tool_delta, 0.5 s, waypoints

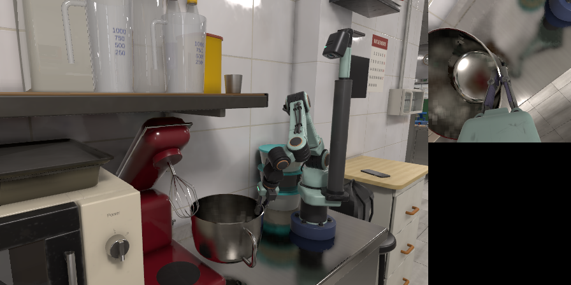R 139 337 778, -14 88 45, 98 6 17, 3. Camera 526, 0 17 99, 100 0 0

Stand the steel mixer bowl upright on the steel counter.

R510603519493501517497
